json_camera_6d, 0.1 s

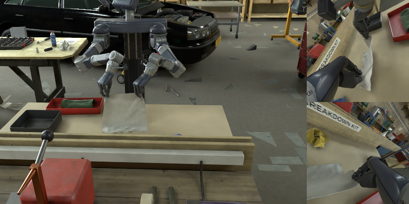R -282 -42 1824, 1 91 42, -62 33 -71, 0, tips 17 49 123, 26 47 125, 6 52 126, -10 43 56, -22 42 51. L -83 -40 1815, 1 91 42, 82 -25 52, 0, tips 15 -40 124, 24 -48 125, 6 -47 125, -10 -43 56, -22 -42 51. Base. Camera 1744, -1 -90 -43
{"right": {"position": [-0.282, -0.042, 1.824], "rotation": [0.787, 0.249, -0.564, -0.616, 0.334, -0.713], "gripper": 0.000, "thumb": [0.017, 0.049, 0.123], "index": [0.026, 0.047, 0.125], "middle": [0.006, 0.052, 0.126], "ring": [-0.010, 0.043, 0.056], "little": [-0.022, 0.042, 0.051]}, "left": {"position": [-0.083, -0.040, 1.815], "rotation": [-0.575, -0.342, 0.743, 0.818, -0.251, 0.518], "gripper": 0.000, "thumb": [0.015, -0.040, 0.124], "index": [0.024, -0.048, 0.125], "middle": [0.006, -0.047, 0.125], "ring": [-0.010, -0.043, 0.056], "little": [-0.022, -0.042, 0.051]}, "base": [0.000, 0.000, 0.000]}

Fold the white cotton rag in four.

{"right": {"position": [-0.280, -0.033, 1.852], "rotation": [0.787, 0.251, -0.563, -0.616, 0.338, -0.711], "gripper": 0.000, "thumb": [0.019, 0.072, 0.111], "index": [0.018, 0.034, 0.118], "middle": [0.005, 0.037, 0.118], "ring": [-0.010, 0.042, 0.056], "little": [-0.022, 0.042, 0.051]}, "left": {"position": [-0.082, -0.031, 1.843], "rotation": [-0.574, -0.345, 0.742, 0.819, -0.253, 0.516], "gripper": 0.000, "thumb": [0.019, -0.067, 0.112], "index": [0.019, -0.035, 0.119], "middle": [0.005, -0.035, 0.118], "ring": [-0.010, -0.043, 0.056], "little": [-0.021, -0.041, 0.051]}, "base": [0.000, 0.000, 0.000]}
